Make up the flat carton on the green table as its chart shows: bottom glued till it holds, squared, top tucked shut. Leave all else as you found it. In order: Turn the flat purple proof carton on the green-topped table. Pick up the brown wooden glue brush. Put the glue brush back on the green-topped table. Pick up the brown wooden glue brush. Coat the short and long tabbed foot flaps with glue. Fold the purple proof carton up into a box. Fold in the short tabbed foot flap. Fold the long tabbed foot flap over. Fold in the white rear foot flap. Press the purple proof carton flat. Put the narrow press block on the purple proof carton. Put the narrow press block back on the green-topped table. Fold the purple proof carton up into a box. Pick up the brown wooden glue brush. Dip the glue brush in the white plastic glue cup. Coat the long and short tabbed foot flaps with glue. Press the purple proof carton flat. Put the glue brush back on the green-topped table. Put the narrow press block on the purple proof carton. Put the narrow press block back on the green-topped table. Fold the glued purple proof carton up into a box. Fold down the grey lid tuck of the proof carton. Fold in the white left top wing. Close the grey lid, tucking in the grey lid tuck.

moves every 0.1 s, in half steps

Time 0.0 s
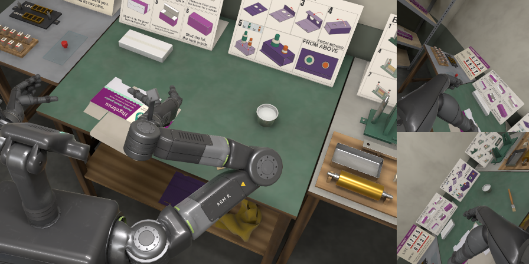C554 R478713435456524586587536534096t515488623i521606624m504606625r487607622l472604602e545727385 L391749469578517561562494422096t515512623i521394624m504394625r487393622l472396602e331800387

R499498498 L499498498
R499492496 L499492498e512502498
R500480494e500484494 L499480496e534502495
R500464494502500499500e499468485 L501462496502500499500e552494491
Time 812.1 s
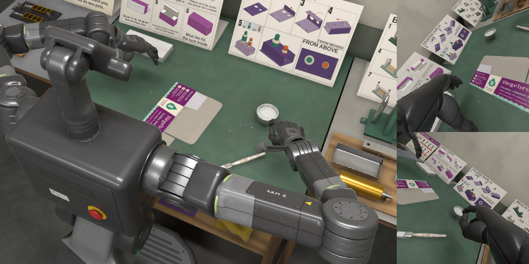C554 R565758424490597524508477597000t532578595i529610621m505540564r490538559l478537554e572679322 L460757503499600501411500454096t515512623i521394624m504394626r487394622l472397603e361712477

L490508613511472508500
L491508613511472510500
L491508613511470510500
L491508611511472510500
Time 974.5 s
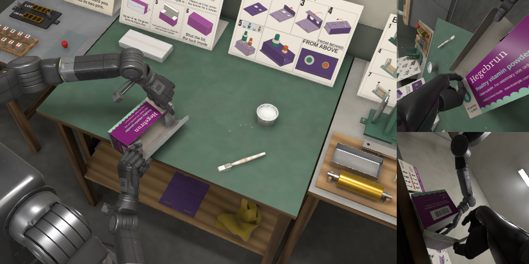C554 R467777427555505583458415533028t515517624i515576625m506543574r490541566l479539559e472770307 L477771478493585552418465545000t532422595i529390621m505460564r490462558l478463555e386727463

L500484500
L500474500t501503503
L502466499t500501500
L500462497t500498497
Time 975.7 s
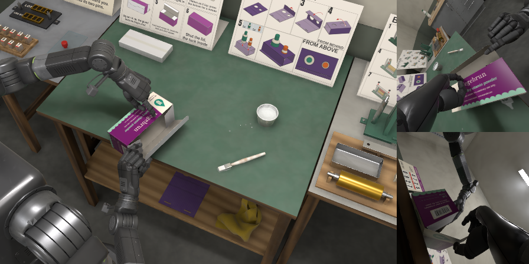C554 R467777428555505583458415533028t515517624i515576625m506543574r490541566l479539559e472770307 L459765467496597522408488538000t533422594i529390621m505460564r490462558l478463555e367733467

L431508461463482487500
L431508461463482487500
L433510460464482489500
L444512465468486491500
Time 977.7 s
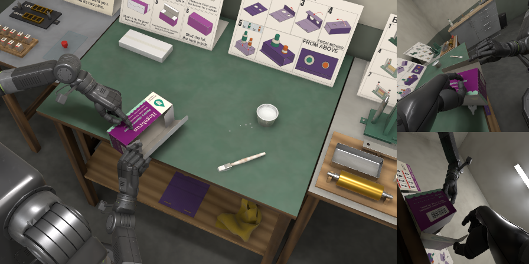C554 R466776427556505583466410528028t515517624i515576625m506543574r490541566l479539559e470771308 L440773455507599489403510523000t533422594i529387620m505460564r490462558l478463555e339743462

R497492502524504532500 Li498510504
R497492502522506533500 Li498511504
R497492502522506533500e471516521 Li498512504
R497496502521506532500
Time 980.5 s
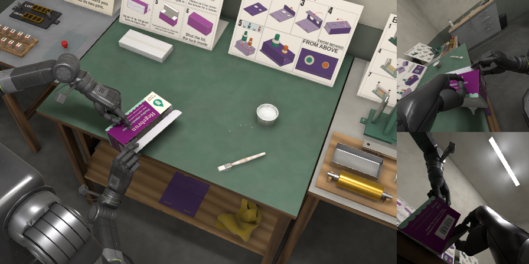C554 R460780432558505581500400506018t514524625i515571625m506543572r491541564l478540558e455777321 L440773456508599489403511523000t533422594i529391622m505460564r490462558l478463555e339743462

Rr500500501
Rl501500501
hold
R501500502 L501510502
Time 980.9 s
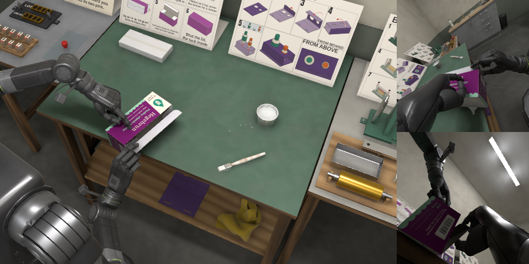C554 R460780432558505581500400506018t514524625i515571625m506543572r491541565l479539558e455777321 L440773456508599489403511523000t533422594i529390621m505460564r490462558l478463555e339743462

R497500502499500498500 L504510505
R494498505499502498500 L505508506
R494498505498504497500i500499500 L505508506
R494498505 L505508506
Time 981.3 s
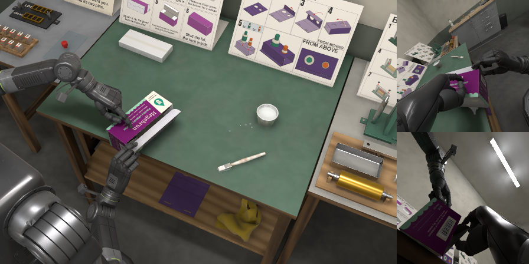C554 R459780433560505580498400507018t513524625i515572625m506543572r491541565l479539559e454778321 L441773457508599489403510523000t533422594i529390622m505460564r490462558l478463555e339743462

R494500505496502498500m500501501 L505508506i498505502
R494500505497502500500
L502508503
hold
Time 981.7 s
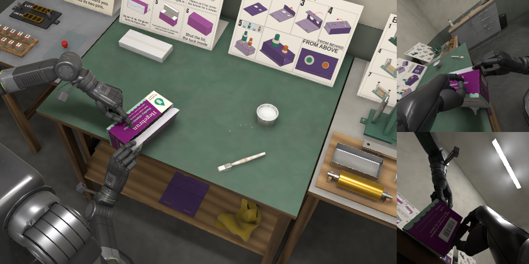C554 R458780433561505579498400508019t513524625i515573626m506544573r491541565l479539559e453778322 L441773457508599489403510524000t533422594i529391622m505460564r490462558l478463555e340743462

hold
hold
Li497503501
hold
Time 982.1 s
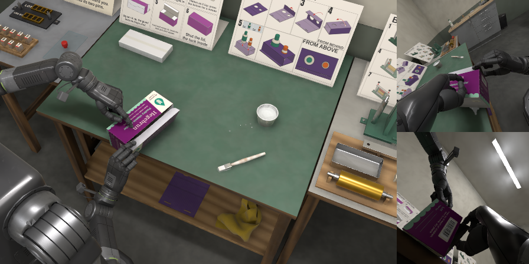C554 R458780433561505579498400508019t513524625i515573626m506544573r491541565l479539559e453778322 L441773457508599489403510524000t533422594i529391622m505460564r490462558l478463555e340743462

hold
hold
hold
Li497502501
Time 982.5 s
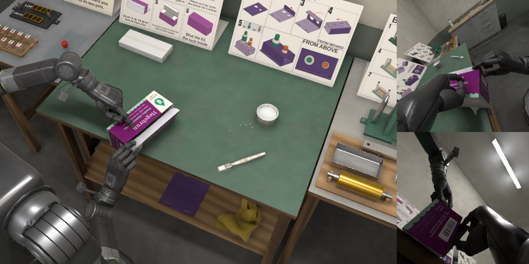C554 R458780433561505579498400508019t513524625i515573626m506544573r491541565l479539559e453778322 L441773457508599489403510524000t533422594i529391622m505460564r490462558l478463555e340743462

hold
Li497502500
R501500502499500498500
R500498503495500494500e508498501
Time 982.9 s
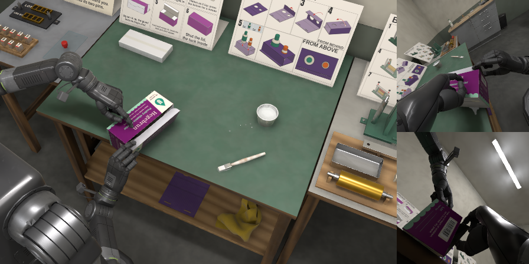C554 R458780433561505579497400509019t513524625i515573626m506544573r491541565l479539559e453778322 L441773457508599489403510524000t533422594i529390621m505460564r490462558l478463555e340743462

R498498504493500490500e510498500 Li497503501
R495498504493502490500
R495498504494502492500
R497494502495500494500
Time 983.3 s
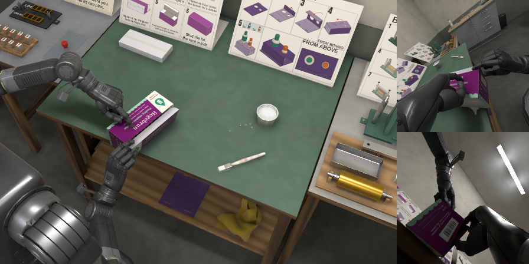C554 R457780434562505579491401513019t513524625i515572625m506544573r491541565l479539559e454778322 L441773457508599489403510524000t533422594i528390621m505460564r490462558l478463555e340743462

R500492503 Li497503502
R500490500498500497500t502498500i500501500
R500488503498500497500t502495499i500504500 Li498504502
R500486503498500497500t502499499i500501500m500500501r499499501l500500501 Li498503501
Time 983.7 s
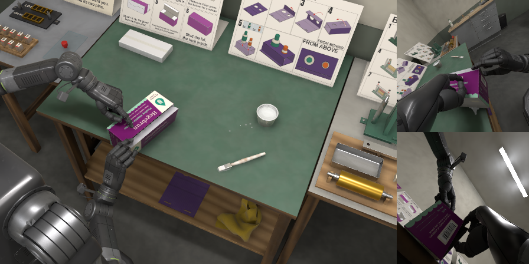C554 R457778434562505579488402515025t514519624i515574625m506544573r491541565l479539559e454778321 L441773457508599489403510524000t533422594i528390622m505460564r490462558l478463555e340743462

R500486503498500497500t502496499i500503500
R498484501t502498500
R500484503500500500500t502499500r500500501
R501484502502500503500i500501500
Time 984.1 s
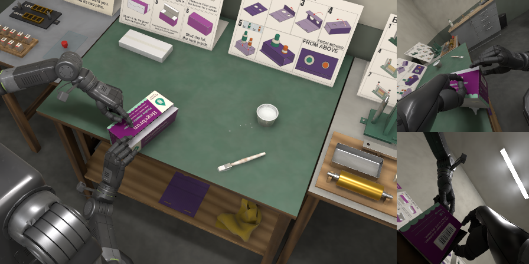C554 R457775434562505579487402516032t514513624i515576625m506544574r490540566l479539559e455777320 L441773457508599489403510524000t533422594i528391621m505460564r490462558l478463555e340743462

R501482502504500505500t503503500
R500482503505500506500t503505500 Li499502501
R500486503t503506500
Rt504508500 Li500502501
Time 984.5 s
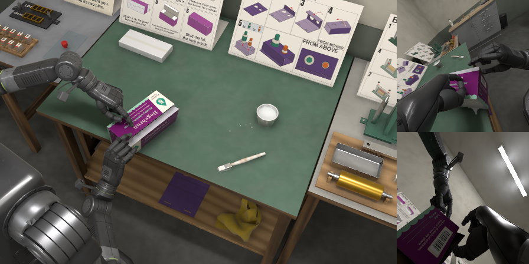C554 R457773435562505579490401514034t513511624i515576625m506544574r490540566l479539559e454778320 L441773457508599489403510523000t533422594i527391622m505460564r490462558l478463555e340743462

Rt504509500
Rt504510500 Li501502501
Rt505511499
Rt505511499
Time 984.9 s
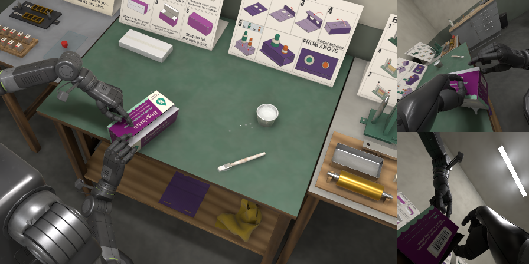C554 R457773434562505578490402514032t514513624i515576625m506544574r490540566l479539559e454778320 L442773458508599489403510523000t533422594i528391622m505460564r490462558l478463555e340743462

Rt505512499
Li501501500
Rt505511499
Rt505511499
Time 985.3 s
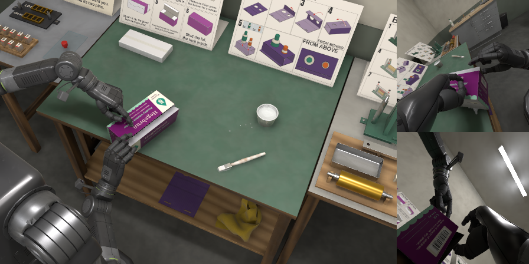C554 R457773434562505578490402514030t514516624i515576625m506544574r490540566l479539559e454778320 L441773458508599489403510523000t533422594i528391622m505460564r490462558l478463555e340743462

Rt505511499 Li502500500
Rt505511499
hold
hold
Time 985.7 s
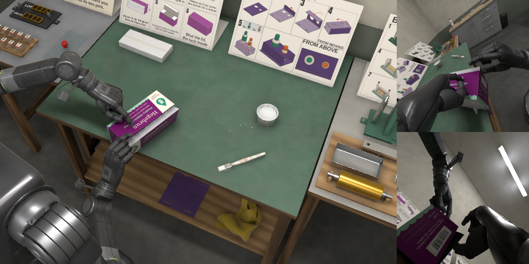C554 R457773434562505578490402514028t514517624i515576625m506544574r490540566l479539560e454778320 L441773458508599490403510523000t533422594i528391621m505460564r490462558l478463555e340743462

R500500503
R500506503501502502500 Li502499500
R500512503t506510499
R501514504500502500500
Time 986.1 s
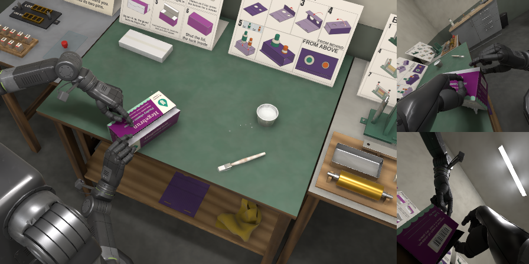C554 R457774435563505578491401514023t515522624i515576625m506544574r490540566l479539559e453778320 L441773458508599490403510523000t533422594i529389621m505460564r490462558l478463555e340743462

R502514503500502500500t505506499
R502514503501502502500t505502500
R504516502502502503500t504499500
R504516502504502505500t504496501 Li502502501
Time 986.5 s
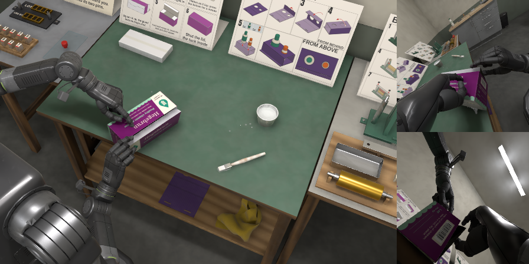C554 R457777435564505577492401514020t517525623i515576625m506544574r490540566l479539560e452778322 L441773458508599490403510522000t533422594i529389621m505460564r490462558l478463555e340743462

R504514499506502508500t503495501
R505512496508502511500t502494501
R506510495511502512500t501494500e498502511
R508508494511502512500t500495500
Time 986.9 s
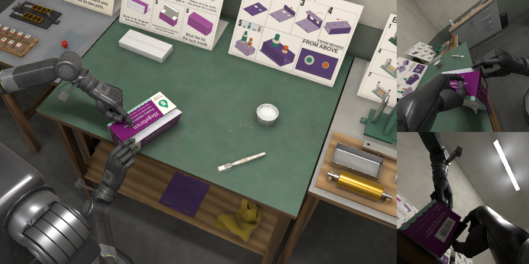C554 R458779434564505577498400508027t519519624i515576625m506544574r490540566l479539560e451778323 L441773458508599489403510523000t533422594i530389621m505460564r490462558l478463555e340743462

R510504493512500513500t499496500
R511502492511500514500t498498500 Li500501500
R508502494508500511500t497500500
Li499502501
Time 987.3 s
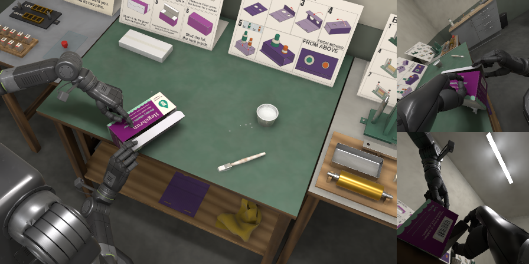C554 R459780433564505577506400501029t516516624i515576625m506544574r490540566l479539560e451779324 L441773458508599489403510523000t533422594i530389621m505460564r490462558l478463555e340743462

hold
Li499503501
Li499503501
Li499503501
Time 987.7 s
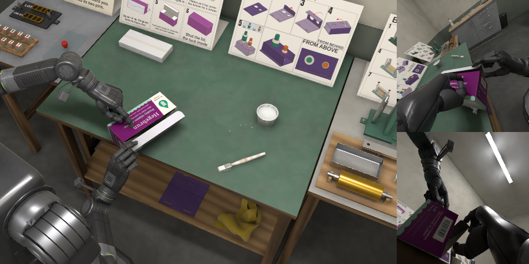C554 R459780433564505577506400501029t515517624i515576625m506544574r490540566l479539560e450779324 L441773457508599489403510523000t533422594i529389621m505460564r490462558l478463555e340743462

hold
R504498499 Li499504501
R506498498
hold
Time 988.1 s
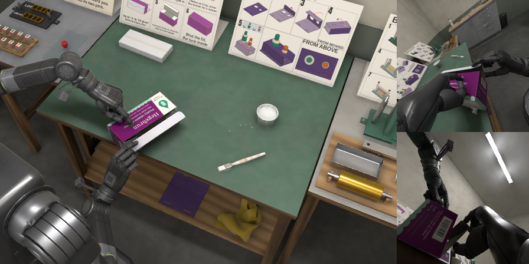C554 R460780433564505577506400501029t515517624i515576625m506544574r490540566l479539559e450779324 L441773457508599489403510523000t533422594i529389621m505460564r490462558l478463555e340743462

Li499504502
Li499505502
Li499504502
hold
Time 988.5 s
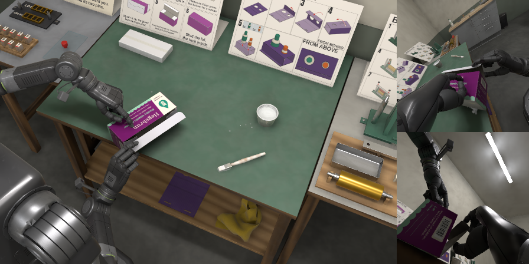C554 R460780433564505577506400501029t515517624i515576625m506544574r490540566l479539560e451779324 L441773457508599489403510523000t533422594i529390621m505460564r490462558l478463555e340743462

hold
Li499505502
hold
hold
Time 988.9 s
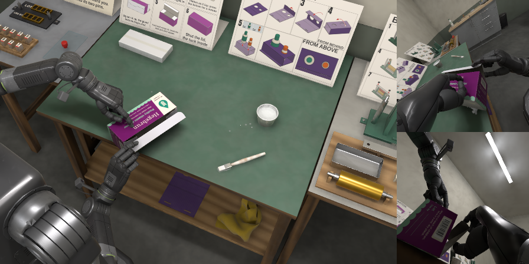C554 R460780433564505577506400501029t515517624i515576625m506544574r490540566l479539560e451779324 L442773457508599489403510523000t533422594i529390621m505460564r490462558l478463555e340743462

hold
hold
hold
hold
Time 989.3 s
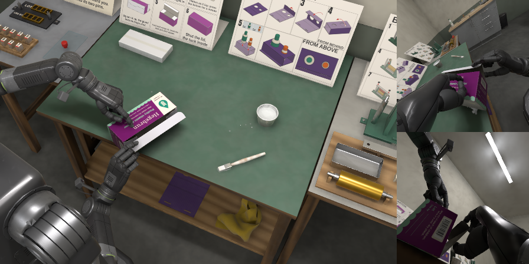C554 R460780433564505577506400501029t515517624i515576625m506544574r490540566l479539560e451779324 L442773457508599489403510523000t533422594i529390621m505460564r490462558l478463555e340743462

hold
hold
hold
hold
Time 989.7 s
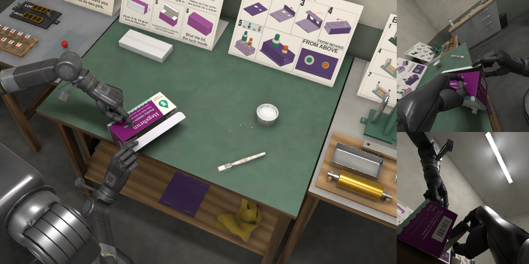C554 R460780433564505577506400501029t515517624i515576625m506544574r490540566l479539560e451779324 L442773457508599489403510523000t533422594i529390621m505460564r490462558l478463555e340743462

hold
hold
hold
hold
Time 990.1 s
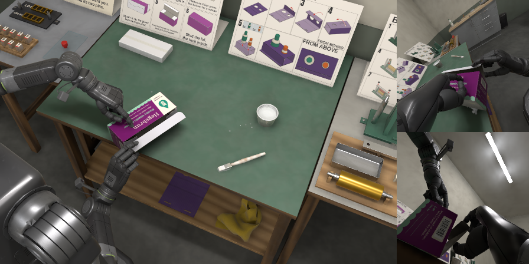C554 R460780433564505577506400501029t515517624i515576625m506544574r490540566l479539560e451779324 L442773457508599489403510523000t533422594i529390621m505460564r490462558l478463555e340743462

hold
hold
hold
hold
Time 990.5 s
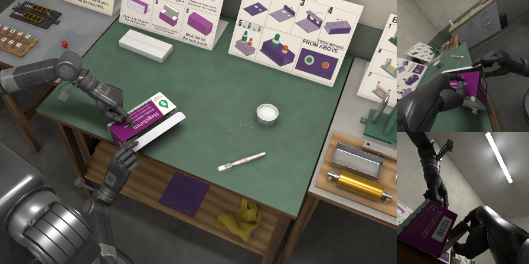C554 R460780433564505577506400501029t515517624i515576625m506544574r490540566l479539560e451779324 L442773457508599489403510523000t533422594i529390621m505460564r490462558l478463555e340743462

hold
Li500505501
hold
hold
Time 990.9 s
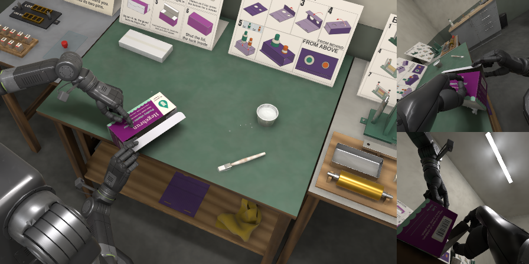C554 R460780433564505577506400501029t515517624i515576625m506544574r490540566l479539560e451779324 L442773457508599489403510523000t533422594i529390621m505460564r490462558l478463555e340743462

Li499506502
R500500500499502498500
R496500501494508495500
R491500504490512490500 L501506502
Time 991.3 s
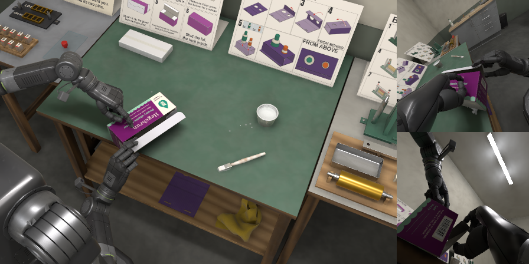C554 R459780433566505575504400503029t515517624i515576625m506544574r490540566l479539560e450779324 L442773457508599489403510523000t533422594i529391621m505460564r490462558l478463555e340743462

R489500506488512487500 L502508503i498507503
R492500506488510487500 L502508503
R494498505488506487500 Li498506502
R496498505489502488500 L501508502i498505502
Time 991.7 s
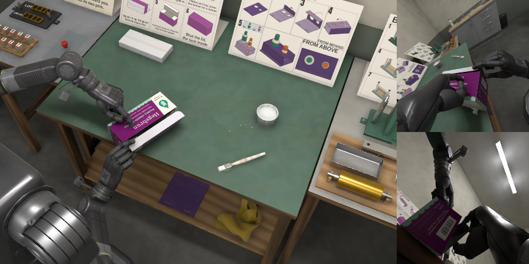C554 R457780434571505570496401511029t515517624i515576625m506544574r490540566l479539560e447779325 L442773458508599489403510523000t533422594i529391622m505460564r490462558l478463555e341743462

hold
R501500502
hold
hold
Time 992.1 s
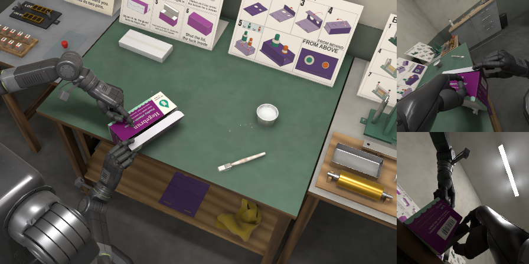C554 R457780434571505570493401513029t515517624i515576625m506544574r490540566l479539559e447779325 L442773458508599489403510523000t533422594i529390622m505460564r490462558l478463555e341743462

hold
hold
hold
hold
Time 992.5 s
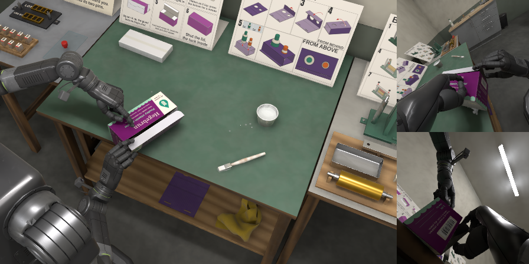C554 R457780434571505570494401513029t515517624i515576625m506544574r490540566l479539560e447779325 L442773458508599489403510523000t533422594i529390622m505460564r490462558l478463555e341743462

hold
hold
hold
hold
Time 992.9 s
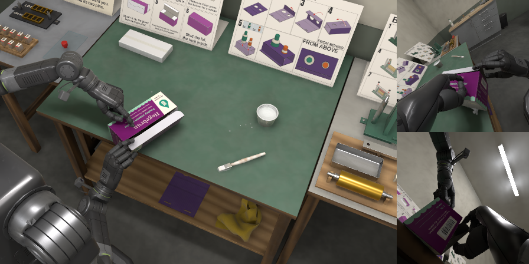C554 R457780434571505570494401513029t515517624i515576625m506544574r490540566l479539560e447779325 L442773458508599489403510523000t533422594i529390622m505460564r490462558l478463555e341743462

hold
hold
Li498505501
hold
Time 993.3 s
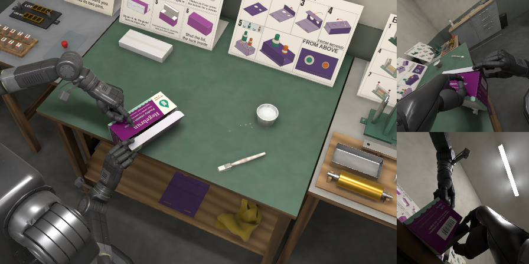C554 R457780434571505570494401513029t515517624i515576625m506544574r490540566l479539559e447779325 L442773458508599489403510523000t533422594i529390621m505460564r490462558l478463555e341743462

hold
hold
R500498503 Li499506502
R501498504501498502500
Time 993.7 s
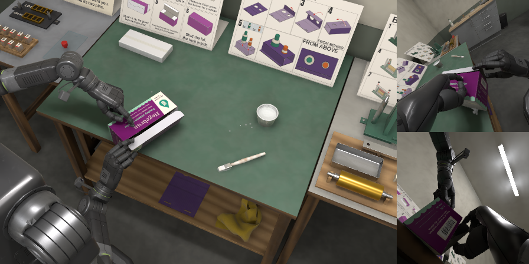C554 R457780434571505571494401513029t515517624i515576625m506544574r490540566l479539560e447779325 L442773458508599489403510523000t533422594i528390621m505460564r490462558l478463555e341743462

R499498506502498503500
R500498503 Li499507503
R500494503500500500500
R501492502
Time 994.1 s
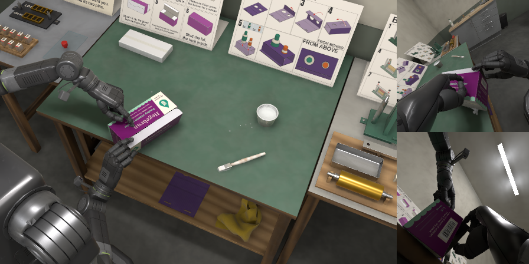C554 R457779435570505571494401512029t515517624i515576625m506544574r490540566l479539560e447779325 L442773458508599489403510523000t533422594i529391622m505460564r490462558l478463555e341743462

R503490500498500497500 Li499506502
R503490498496500498500
R502492499495500496500 Li499505502
R500494500
